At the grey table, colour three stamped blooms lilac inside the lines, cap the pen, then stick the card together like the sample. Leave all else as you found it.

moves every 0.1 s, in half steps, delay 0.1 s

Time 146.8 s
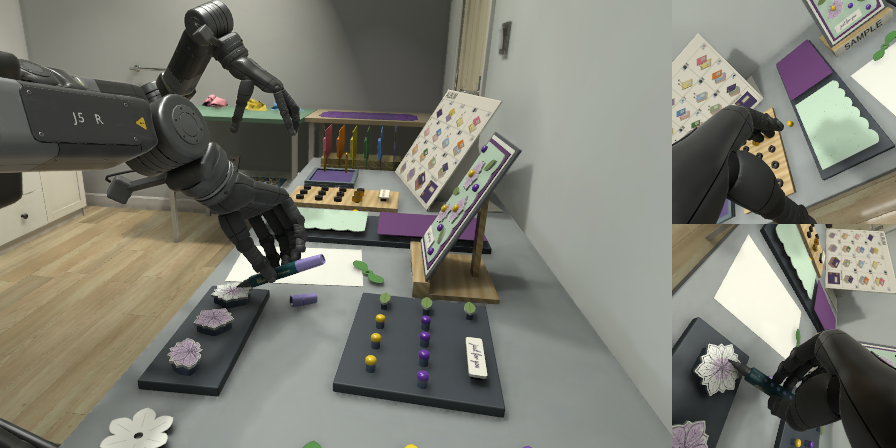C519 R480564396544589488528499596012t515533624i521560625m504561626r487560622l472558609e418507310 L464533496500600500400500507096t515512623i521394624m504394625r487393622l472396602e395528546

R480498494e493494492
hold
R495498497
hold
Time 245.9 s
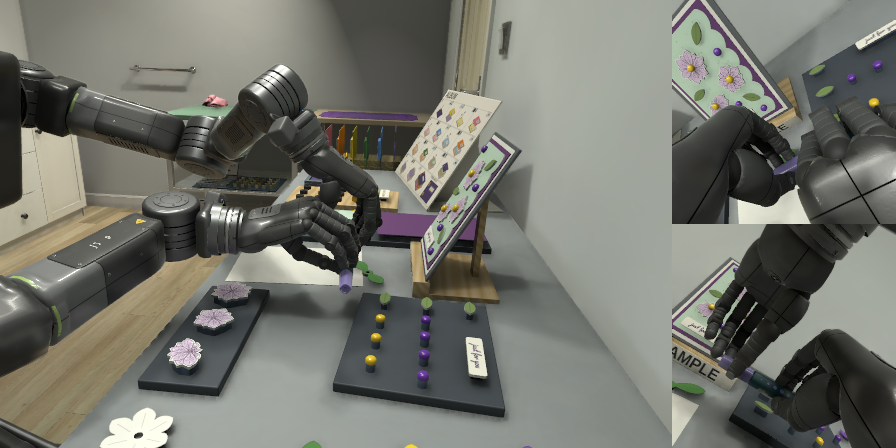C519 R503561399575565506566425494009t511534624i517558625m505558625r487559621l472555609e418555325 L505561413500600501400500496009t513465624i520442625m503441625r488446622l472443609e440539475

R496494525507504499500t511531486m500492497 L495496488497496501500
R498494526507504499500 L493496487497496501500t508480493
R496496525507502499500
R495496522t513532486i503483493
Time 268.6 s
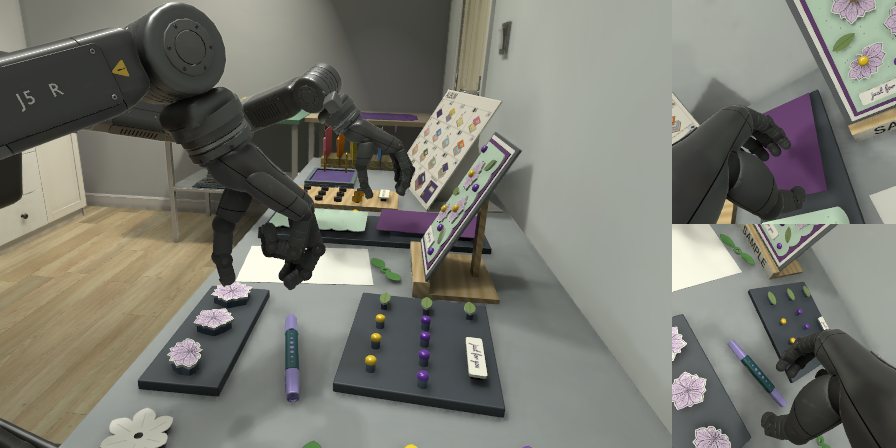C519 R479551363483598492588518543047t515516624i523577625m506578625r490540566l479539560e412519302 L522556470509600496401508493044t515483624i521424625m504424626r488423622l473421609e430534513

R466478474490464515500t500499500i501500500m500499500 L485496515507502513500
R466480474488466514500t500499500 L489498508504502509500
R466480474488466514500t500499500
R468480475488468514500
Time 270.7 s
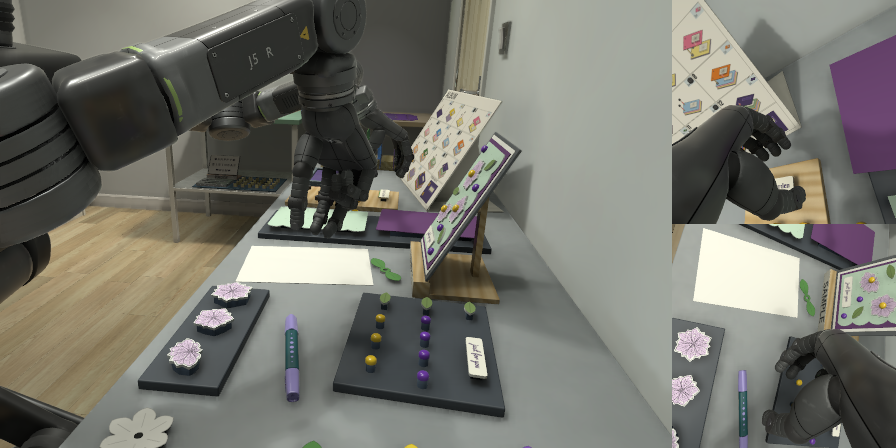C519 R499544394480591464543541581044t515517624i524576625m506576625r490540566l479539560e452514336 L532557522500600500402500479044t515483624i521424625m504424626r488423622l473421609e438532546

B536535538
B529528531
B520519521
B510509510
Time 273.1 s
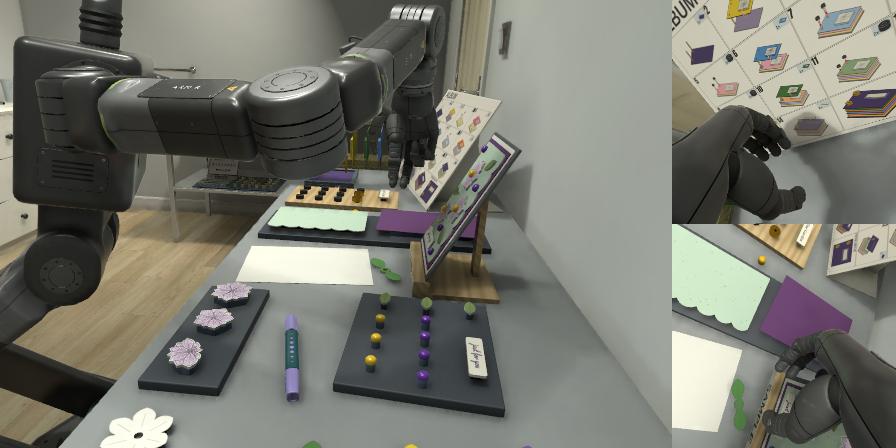C519 R526544445487591461528541587044t515517624i524576625m506576625r490540566l479539560e490514380 L535556577500600500407500462044t515483624i521424625m504424626r488423622l473421609e438532584

B507507507
B507507507
B507506506
B506505506
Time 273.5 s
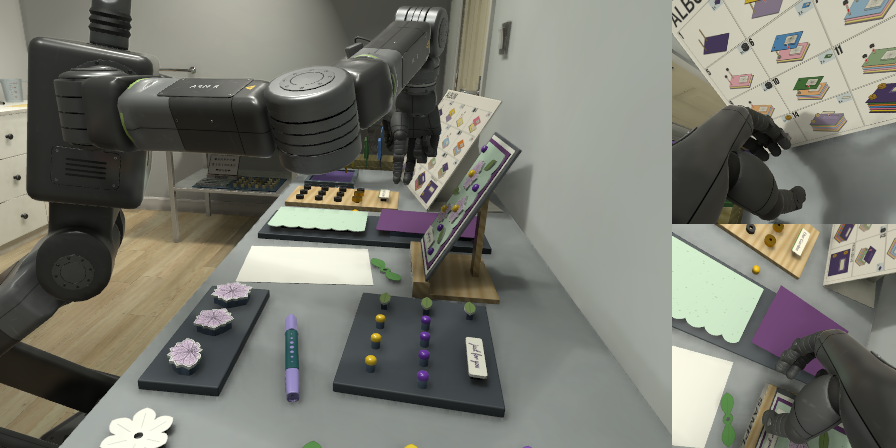C519 R528543452488591461526541588044t515517624i524576625m506576625r490540566l479539560e494514385 L534556584500600500408500460044t515483624i521424625m504424626r488423622l473421609e438532589

B505505505
B505504505
B504504504
B504503504
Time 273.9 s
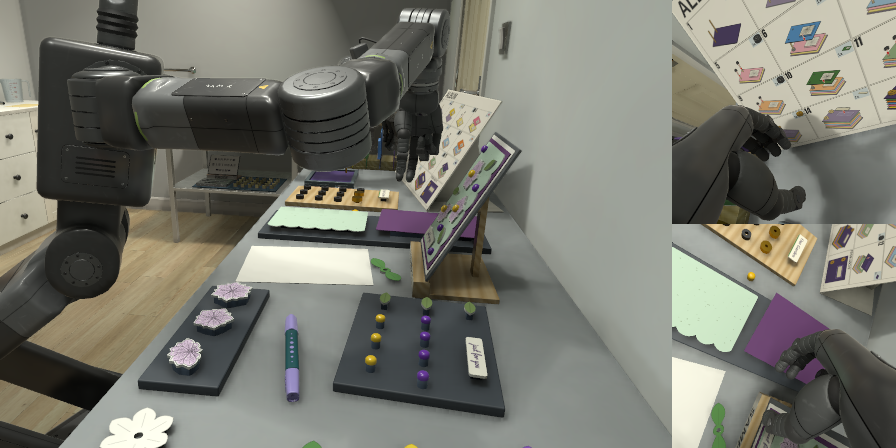C519 R530543456488591461524541588044t515517624i524576625m506576625r490540566l479539560e497514389 L534556589500600500409500459044t515483624i521424625m504424626r488423622l473421609e438532592

B503503503
B502502502
hold
B501500501
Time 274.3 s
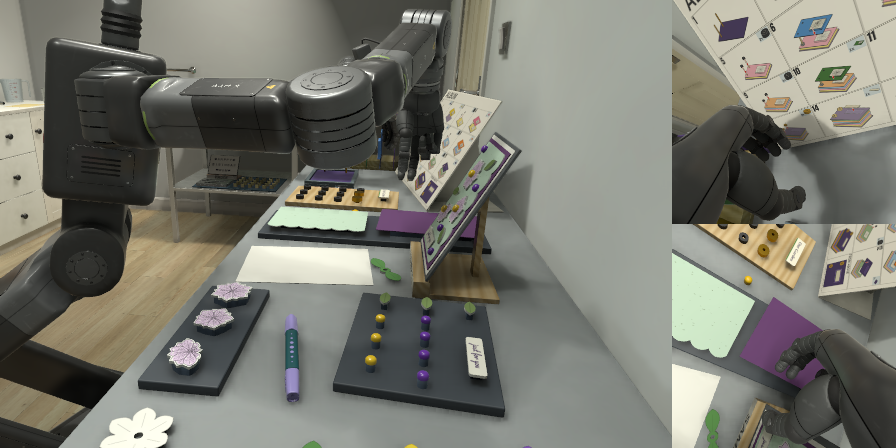C519 R531544458488591461524541588044t515517624i524576625m506576625r490540566l479539560e498514391 L534556591500600500409500458044t515483624i521424625m504424626r488423622l473421609e437532594

hold
B501501501
B501502502
B502502502
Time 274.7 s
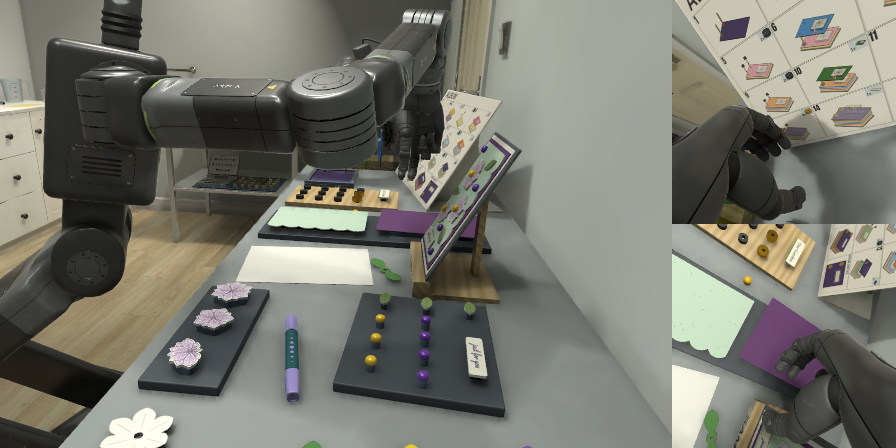C519 R531544459489591461524541588044t515517624i524576625m506576625r490540566l479539560e498514392 L534556591500600500409500458044t515483624i521424625m504424626r488423622l473421609e437532594

B503503503
B504503503
B504503504
B504503504
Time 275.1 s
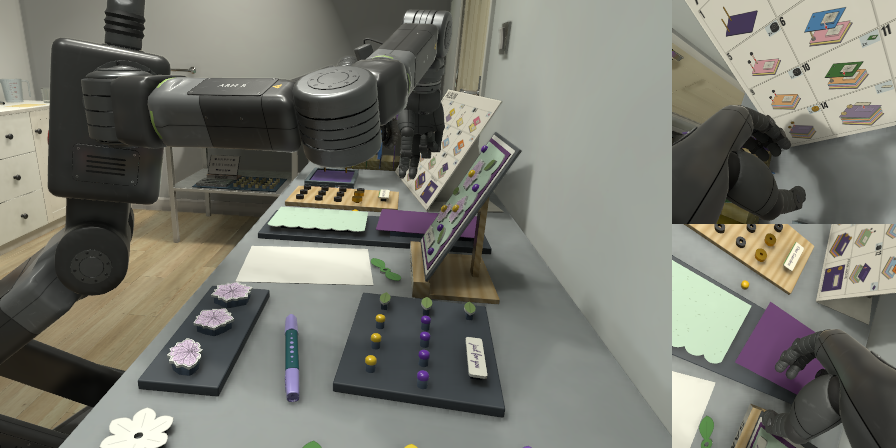C519 R532544462489591461523541588044t515517624i524576625m506576625r490540566l479539560e500514395 L534556595500600500410500457044t515483624i521424625m504424626r488423622l473421609e437532596

B503503504
B503503503
B503503503
B503502502
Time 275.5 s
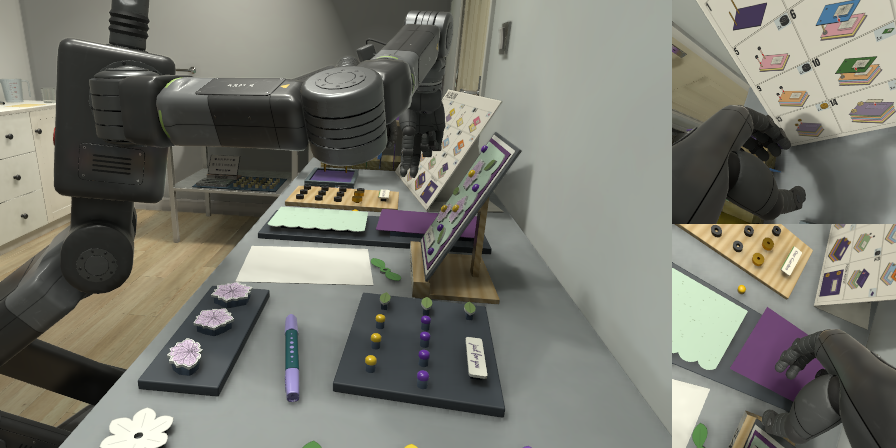C519 R533543465489591460522541589044t515517624i524576625m506576625r490540566l479539560e502514398 L533556598500600500410500456044t515483624i521424625m504424626r488423622l473421609e437532599

B502501502
hold
hold
hold
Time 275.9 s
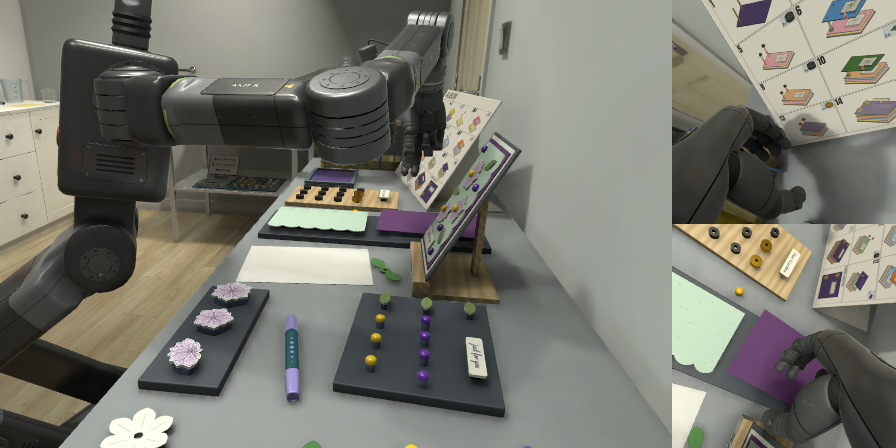C519 R534544466489591460521541589044t515517624i524576625m506576625r490540566l479539560e503514398 L533556599500600500410500456044t515483624i521424625m504424626r488423622l473421609e437532599

hold
hold
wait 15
R500502504 L495494493
R506506510 L488490485
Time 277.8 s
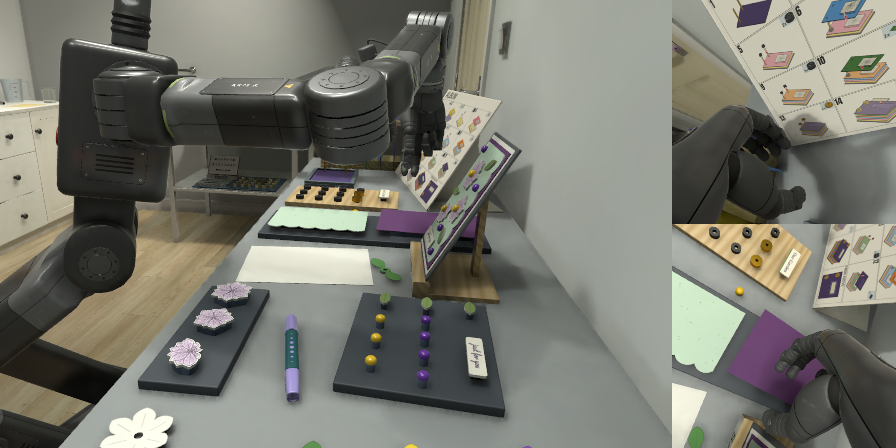C519 R534544466489591460522541589044t515517624i524576625m506576625r490540566l479539560e503515399 L533556599500600500410500456044t515483624i521424625m504424626r488423622l473421609e437532599

R512512520500498500500 L481484472
R518518527 L473480461
R523524534498496499500 L467474451
R526528541 L462470447500502500500
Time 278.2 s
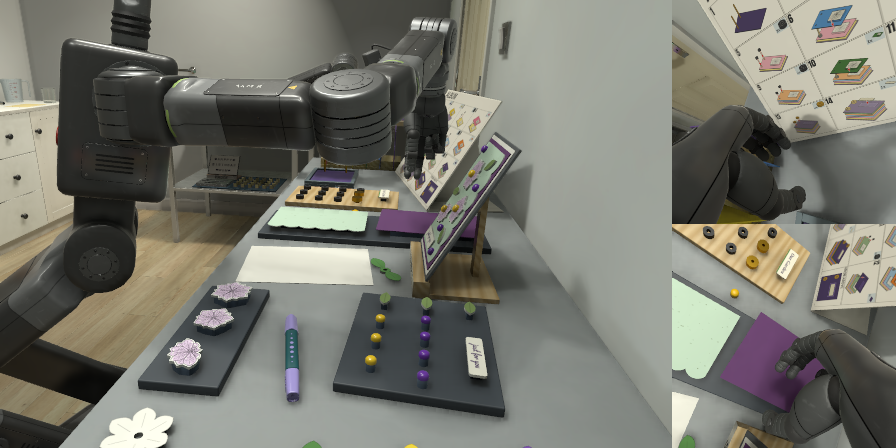C519 R538548472490591460520541589044t515517624i524576625m506576625r490540566l479539560e505516404 L528552591500600500410500456044t515483624i521424625m504424626r488423622l473421609e435532600

R529530544501496498500 L458470447500510500500
R531530545501496498500 L456472450500518500500
R529528544 L455474456499526502500
R527528543499498497500 L455474461499532502500
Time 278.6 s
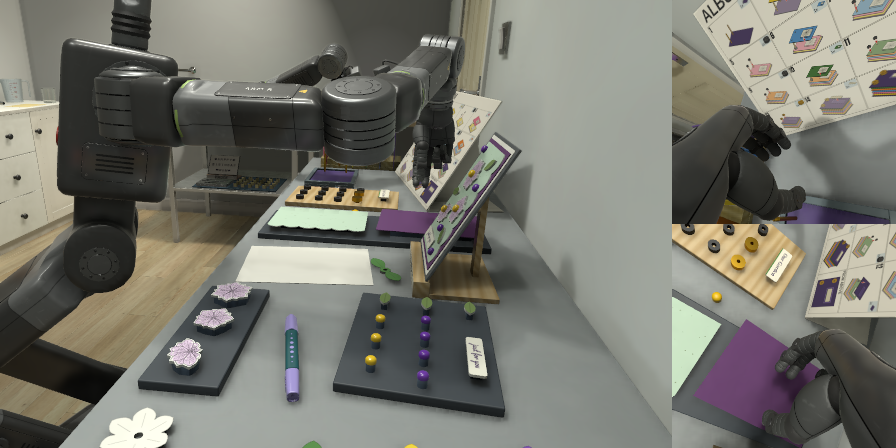C519 R543553480491591460518541589044t515517624i524576625m506576625r490540566l479539560e507518415 L521548582501600501407501463044t515483624i521424625m504424626r488423622l473421609e431532603

R525526538501496498500 L455476465500536500500
R521522533 L453478464500538500500
R515514523500498500500 L453478464499538502500e474492516
R509508514 L453478464499538502500
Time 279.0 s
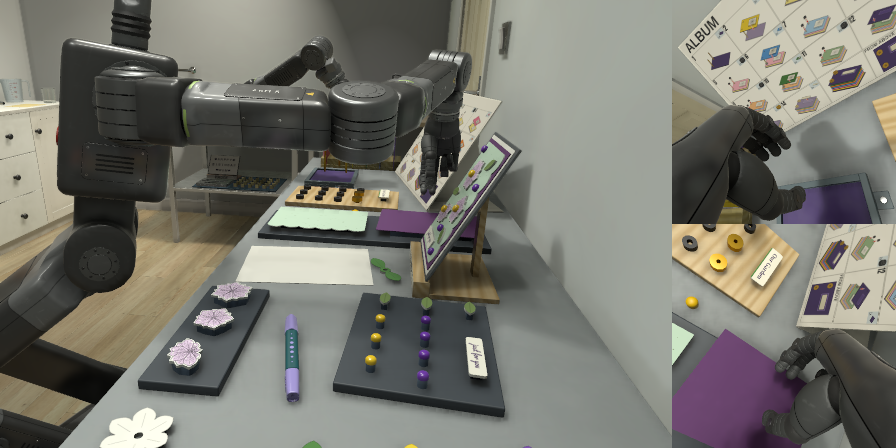C519 R549559487492591459517541590044t515517624i524576625m506576625r490540566l479539560e508519423 L512543575500600501401500488044t515483624i521424625m504424626r488423622l473421609e426531606

R504504505 L455476465498538499500
L455476465498538499500
L458478467500534500500
L463480472499530502500
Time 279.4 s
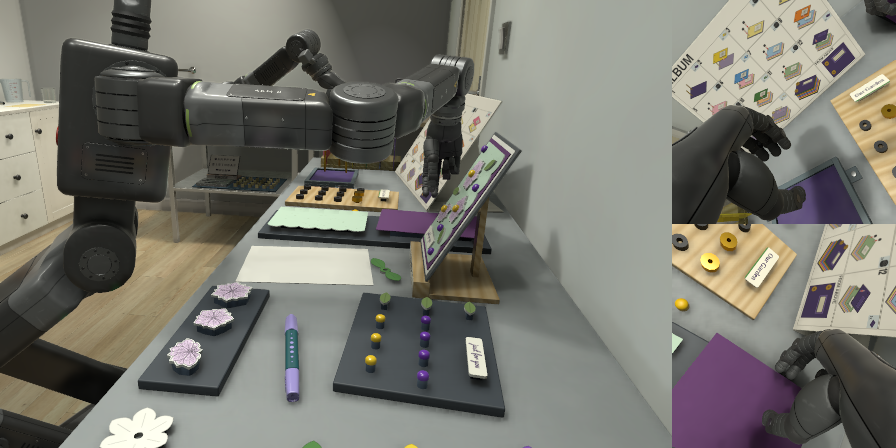C519 R550560489492591459516542589044t515517624i524576625m506576625r490540566l479539560e509520424 L503539568501600500401501515044t515483624i521424625m504424626r488423622l473421609e421530608

L473486479499522502500
L482490486500514500500
L493496492500508500500
hold
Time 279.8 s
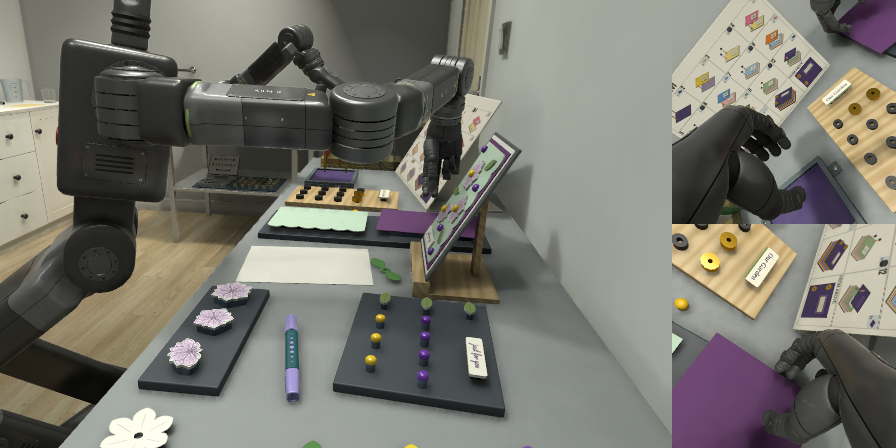C519 R550560489492591459516542589044t515517624i524576625m506576625r490540566l479539560e509520424 L498537564500600500404500528044t515483624i521424625m504424626r488423622l473421609e420530609

L499498497
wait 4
R499496497
hold
hold
R497498496
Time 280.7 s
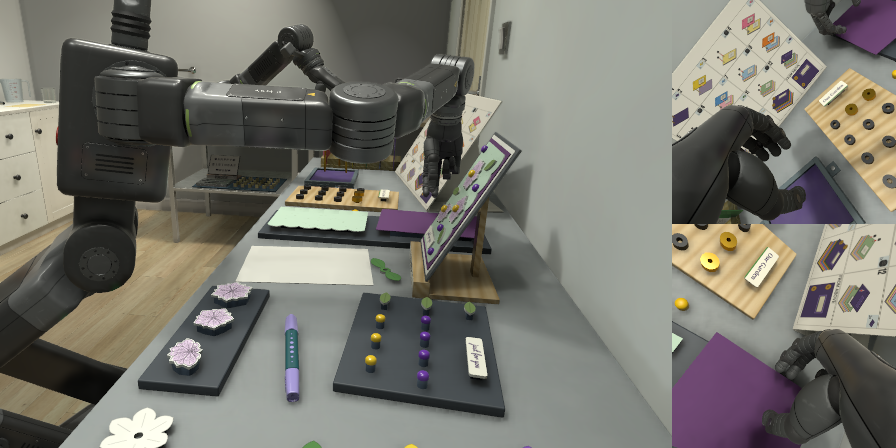C519 R550560489492591459516542589044t515517624i524576625m506576625r490540566l479539560e509520424 L498537564500600500404500529044t515483624i521424625m504424626r488423622l473421609e421530609

hold
hold
R499508502
R500518504
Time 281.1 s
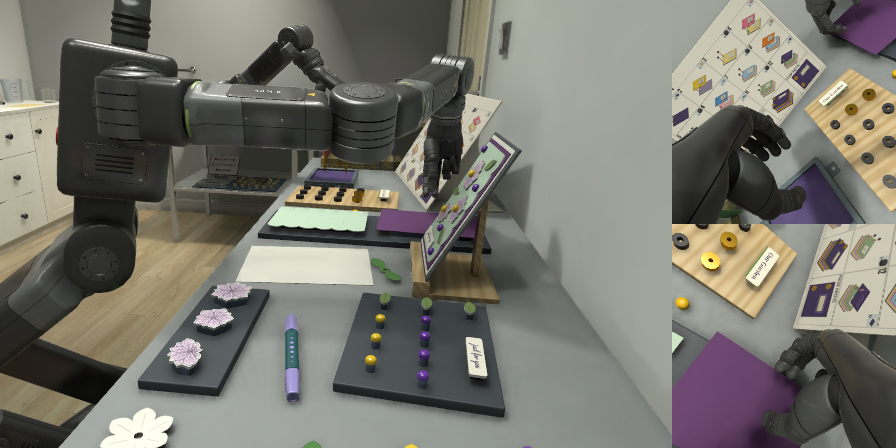C519 R550560489492591459517542589044t515517624i524576625m506576625r490540566l479539560e509520424 L498537564500600500404500529044t515483624i521424625m504424626r488423622l473421609e421530609

R501536507 L498498499
R501546507
R499550506e499518506
R500542504
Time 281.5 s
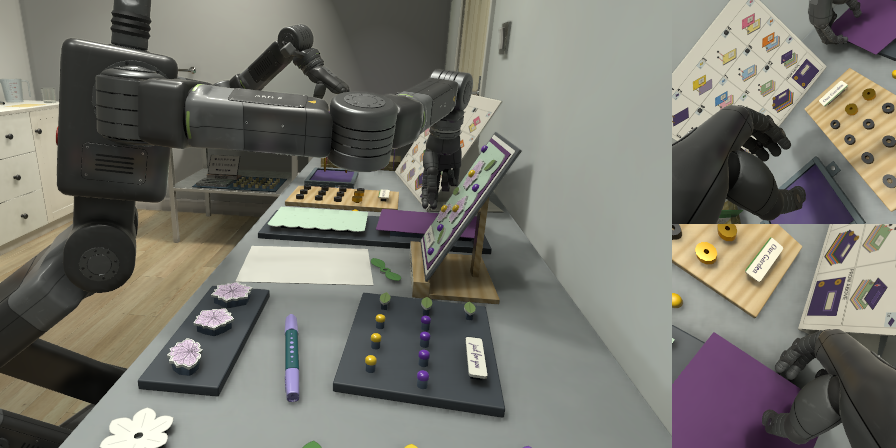C519 R550569490492591459516542589044t515517624i524576625m506576625r490540566l479539560e508524425 L498537564500600500404500529044t515483624i521424625m504424626r488423622l473421609e421530609

R499528502
R498516499
R497504496
R498500495498500499500
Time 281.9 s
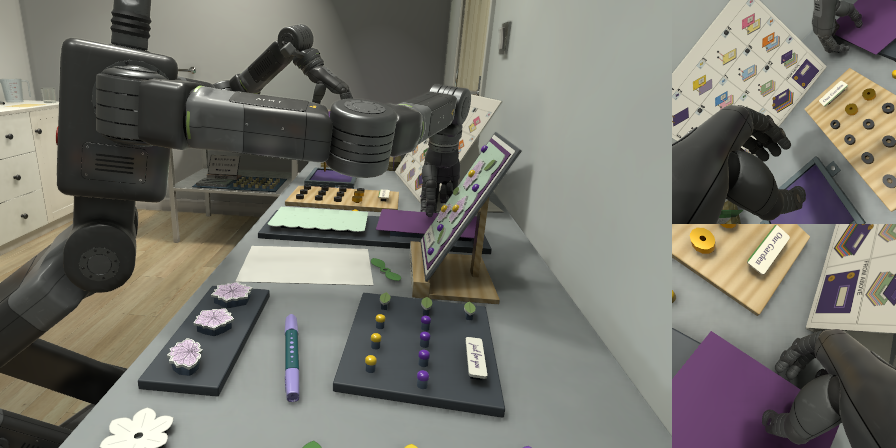C519 R550573491492591459516542589044t515517624i524576625m506576625r490540566l479539560e508525425 L498537564500600500404500529044t515483624i521424625m504424626r488423622l473421609e420530609

R497498489
R496498487
R495498484
R497498485
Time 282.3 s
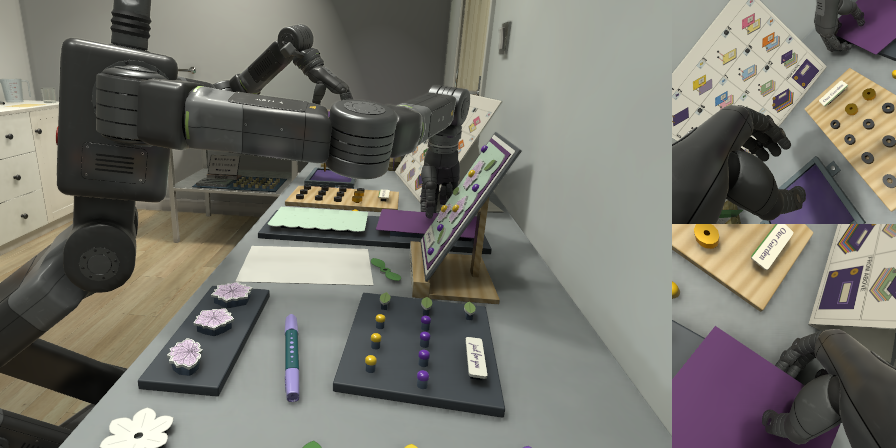C519 R550573488492591458517542589044t515517624i524576625m506576625r490540566l479539560e508526423 L498537564500600500404500529044t515483624i521424625m504424626r488423622l473421609e420530609

R497496489
Rt500503500i500498500m500497500
R498492499503500499500t500504500m500498500
R500490500504500500500t500508499i499496499m500496499r500500497l500500498
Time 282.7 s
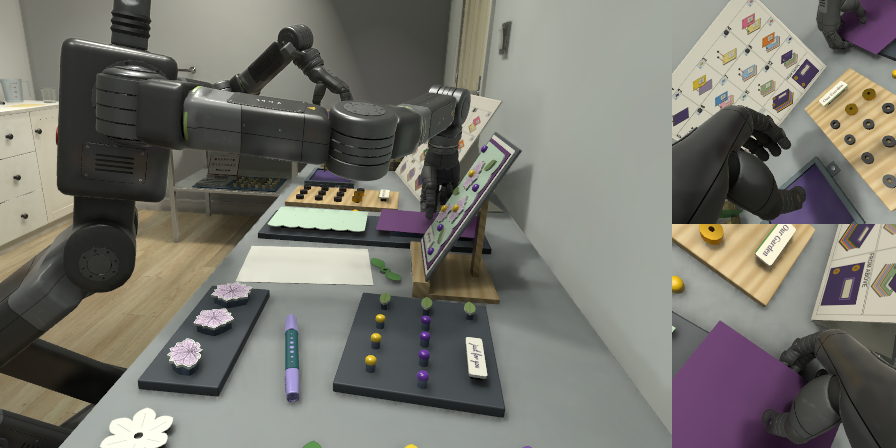C519 R550573487493591459517541589040t515520624i524574625m506575625r490540566l479539560e508526422 L498537564500600500404500529044t515483624i521424625m504424626r488423622l473421609e420530609

R499486497504500500500t500509498i499496499m500496498l500500497
R497484496505500498500t500507499i499496500m500496499r500500497l501500497
R497482496505500498500t500507499i500496500m500495500r500500497l501500497
R497482496505500498500t500502500m500497500r500500497
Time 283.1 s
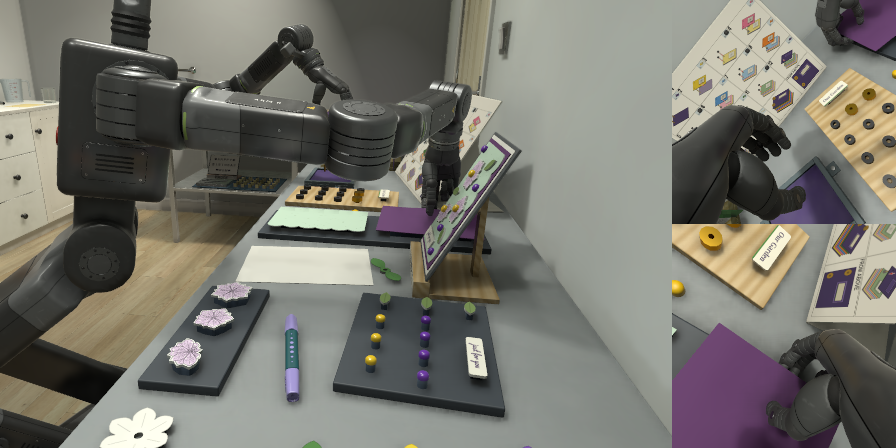C519 R550570487493592462517539591028t515528623i523570625m506571624r490540562l479539556e508525420 L498537564500600500404500529044t515483624i521424625m504424626r488423622l473421609e420530609

R498482495507500499500t500505500i500496500m500496500r500500497l500500498
R497482492508500497500t500498502i500498501m500498501r500500505l500500504
R497482492510500498500t500499501i500497500m500497501
R497482492510500498500t500501501i500496500m500497501
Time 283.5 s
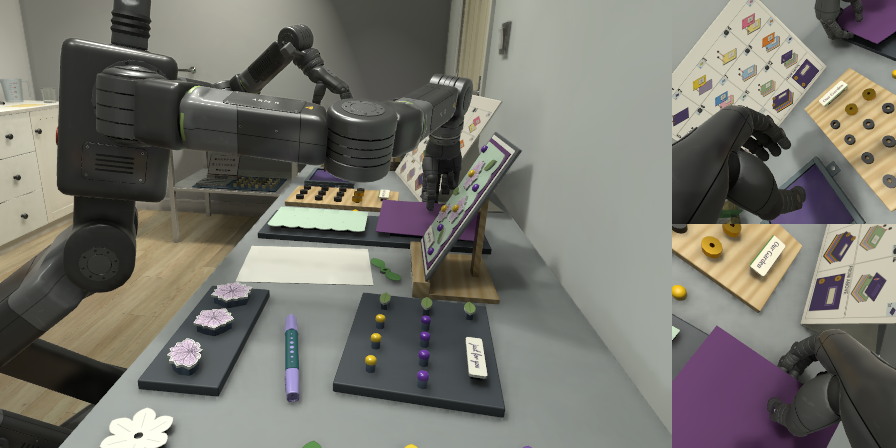C519 R549567486494594467517533593023t515529624i523567625m506567625r490540564l479539558e507525416 L498537564500600500404500529044t515483624i521424625m504424626r488423622l473421609e420530609

R497486492507500499500t500504500i500495500m500496500
R496488495505500498500m500495500
R497490496504500500500t500504500i500496500m500495500
R498490495504500500500t500504500i500495500m500495500
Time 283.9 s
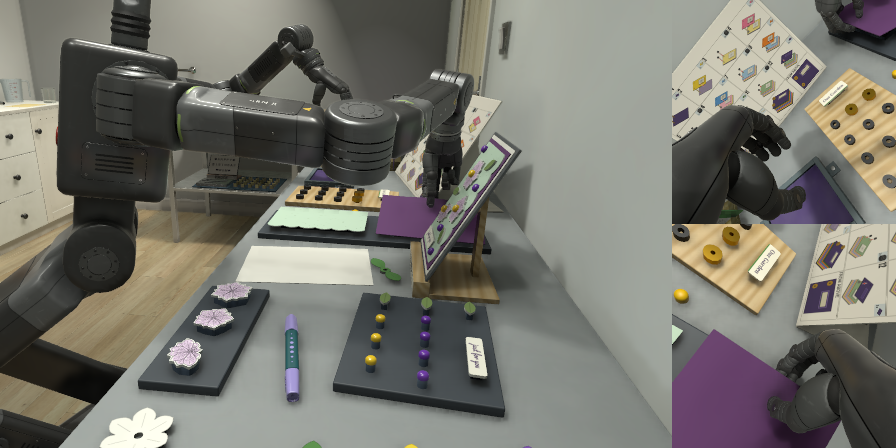C519 R549565485495596472517529594013t515533624i523561625m506561625r490540566l479539559e507525414 L498537564500600500404500529044t515483624i521424625m504424626r488423622l473421609e420530609

R498492495505500498500i500495500m500495500
R497492496505500498500t499504500i500495500m500495500
R498492495505500498500t499504500i500494500m500495500
R498492495504500500500t500499500i500499500m500495500
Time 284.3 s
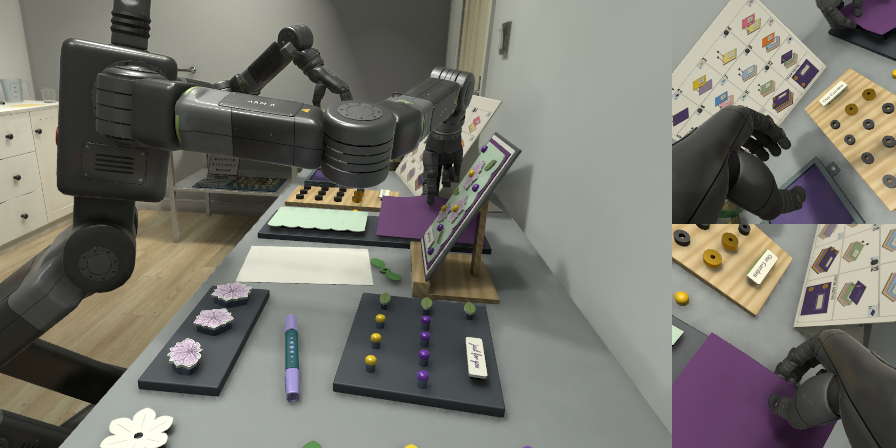C519 R549564485496597475518525595004t515536625i524556626m506556625r490540566l479539559e506525411 L498537564500600500404500529044t515483624i521424625m504424626r488423622l473421609e420530609

R498494495i500501500m500495500
R497496496t501504499i500497499m500499499
Rt501510497i499495498m500499498r500500498l500500499
Rt501515496i499492498m500498498r500500497l500500497
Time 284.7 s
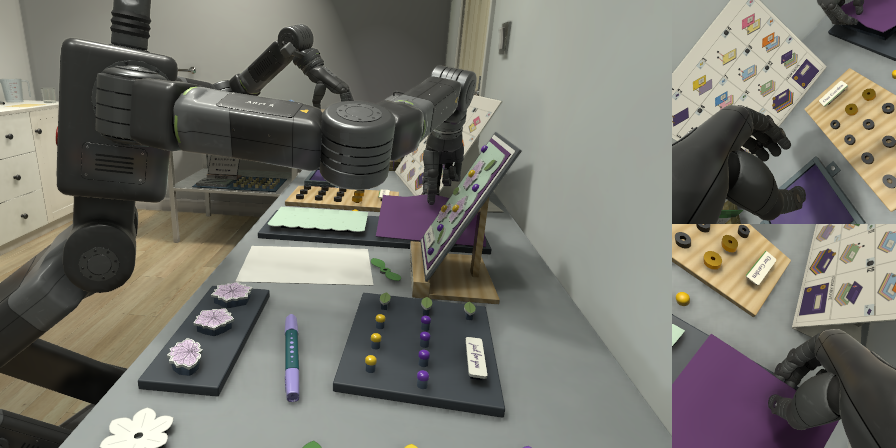C519 R549563484495597476518525595002t515537624i524555625m506554625r490540566l479539559e506525410 L498537564500600500404500529044t515483624i521424625m504424626r488423622l473421609e420530609

Rm500496498
Rt501510497m500495498r500500497
Rm499494497r500500497l501501498
R498494499t500507498l501501498 L495498504500502500500
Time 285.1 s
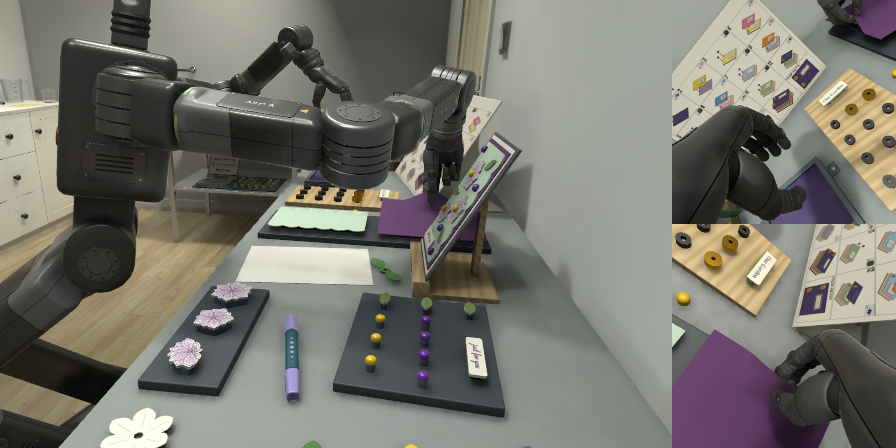C519 R549563484495597476518525595000t515541623i524553625m507554625r490540562l479540556e506525410 L498537564500600500404500529044t515483624i521424625m504424626r488423622l473421609e421530609

R499490502497500501500r500500497l501501498 L494498512500506500500
R498482504493500501500m500495498r500500497l500500498 L490500528500512500500
R498474504487500503500 L484502548500520500500
R498464499486500502500m500496498r500501497l500500498 L478504569500530500500
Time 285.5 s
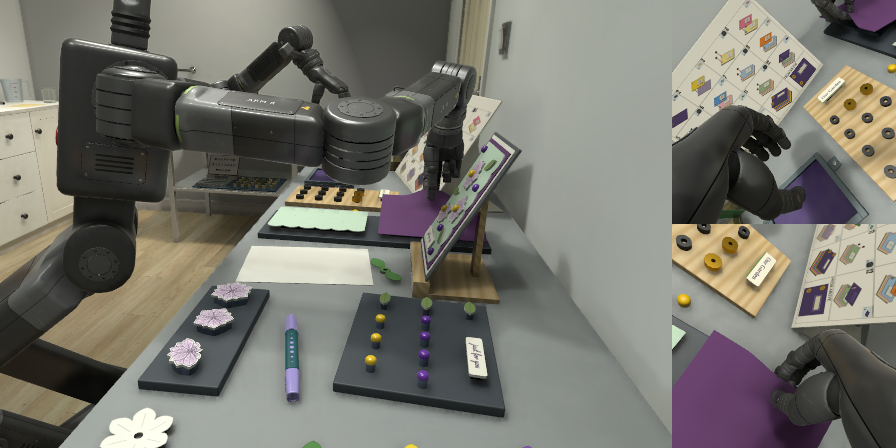C519 R549560485494596471517529594000t515540624i524553625m506554625r491540559l479540554e507523413 L497537569500600500407500537044t515483624i521424625m504424626r488423622l473421609e417530610

R497454494483500502500l500501498 L474506586500538500500
R495448484485500503500 L473506587500540500500
R494444472488500501500t501507497r499501499l500501499e501462503 L476504577500536500500
R492444460493500501500e496466482 L481502558501528498500
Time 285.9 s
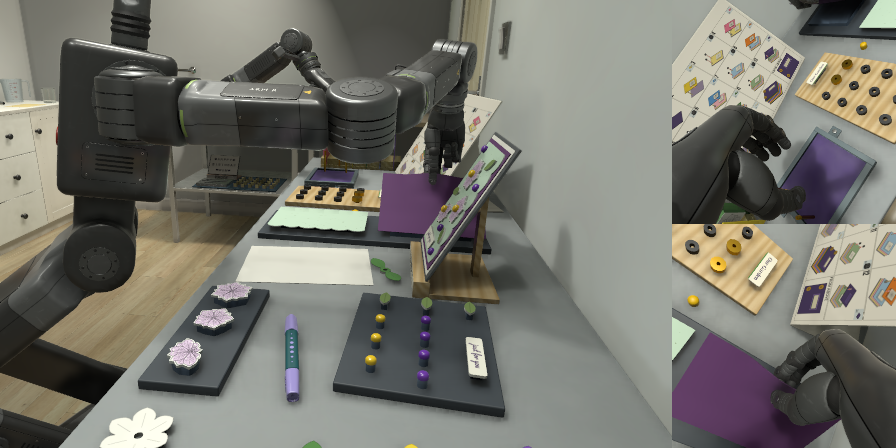C519 R548549481493592461517540590000t515540624i523552625m506553625r490541557l478542552e508516417 L491539588500600499421500562044t515483624i521424625m504424626r488423622l473421609e409531612

R490444454 L486500536501518498500
R486450461r500502499l500500499 L493500519502510501500
R479458476500496500500 L496500507
R469470500500492500500
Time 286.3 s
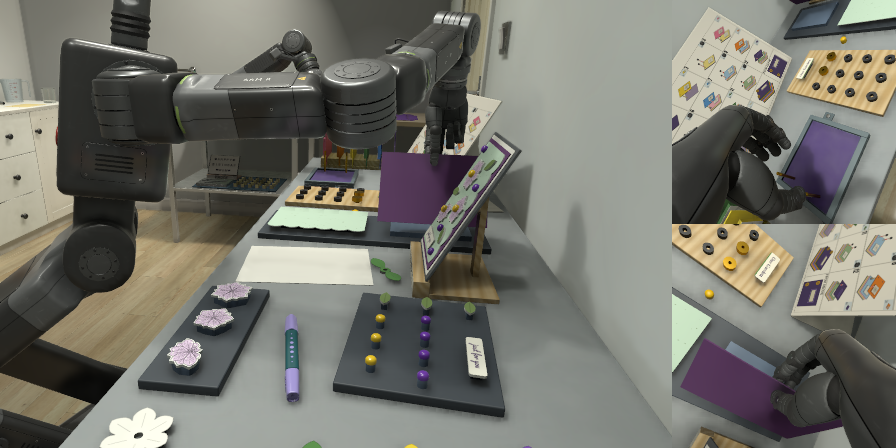C519 R546541475493592460516540590000t515540623i523552625m506553624r490543556l478542551e507512412 L490539592500600500426500567044t515483624i521424625m504424626r488423622l473421609e408531613

R459482524499488502500
R448494548499484502500
R441504566500482500500
R434512579500480500500e507502547
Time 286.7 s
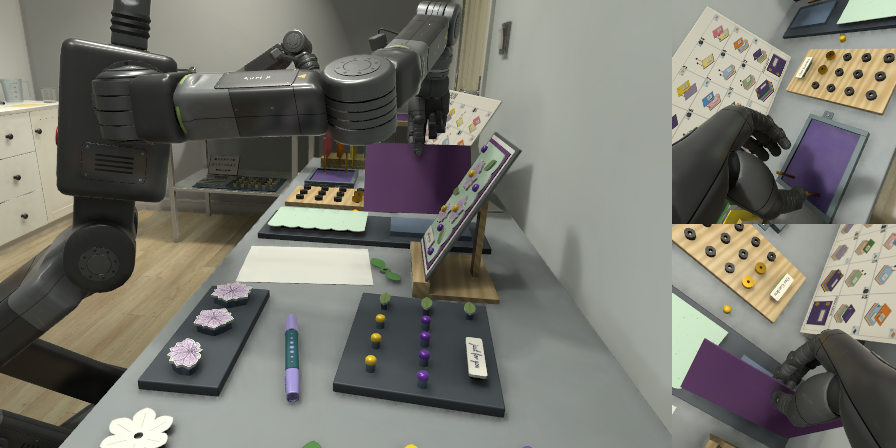C519 R536539483497591459506541591000t515540623i523552625m506553624r490543556l478542551e507512415 L490540592500600500425500567044t515483624i521424625m504424626r488423622l473421609e408531613

R433514582500480500500
R432514584500480500500
R433516582500478500500
R434514580500478500500
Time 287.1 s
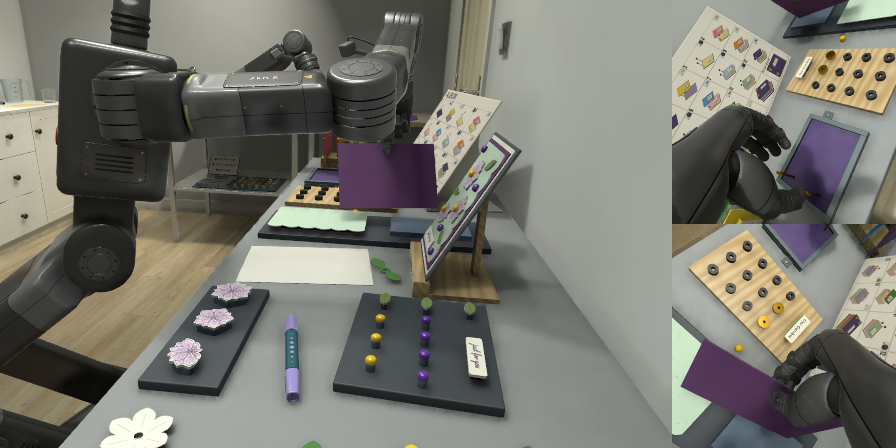C519 R521543502504591459491541591000t515540623i523552625m506553624r490543556l478542551e508512427 L490540592500600500425500567044t515483624i521424625m504424626r488423622l473421609e408531613

R434514579502480501500
R440512573502482501500e496500563
R451510560502484501500
R464506544500488500500
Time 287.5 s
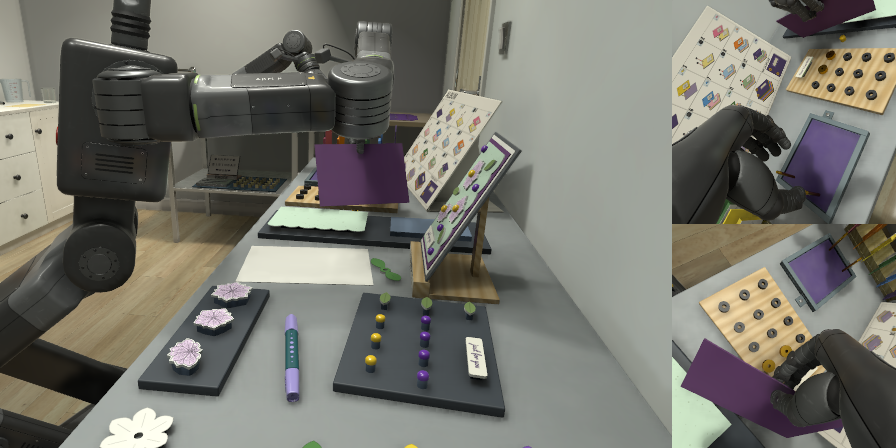C519 R511545516508591460481541589000t515540623i523552625m506553624r490543556l478542551e508513440 L490540593500600500425500567044t515483624i521424625m504424626r488423622l473421609e409531613

R475502527500492500500
R484500514
R494500503503498499500
hold
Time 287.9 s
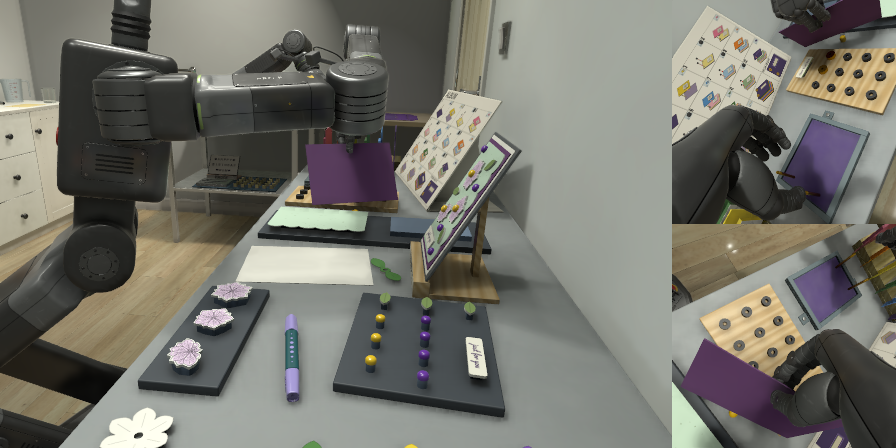C519 R508546520510591460477541588000t515540623i523552625m506553624r490543556l478542551e507513444 L490540592500600500425500567044t515483624i521424625m504424626r488423622l473421609e409531613

hold
hold
B499499499
B496494495
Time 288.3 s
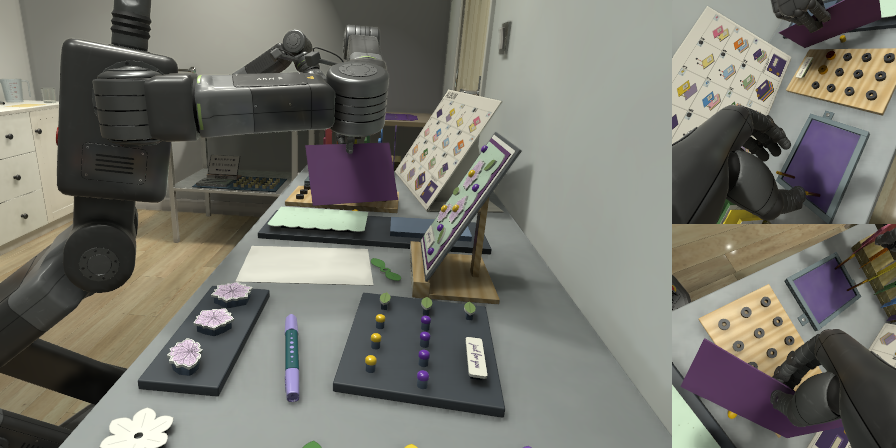C519 R508546520510591461477541588000t515540623i523552625m506553624r490543556l478542551e507513444 L490540592500600500425500567044t515483624i521424625m504424626r488423622l473421609e409531612

L497496496 B489485487
Rt500507498m500497499 B480474478
B471465469
B466458463
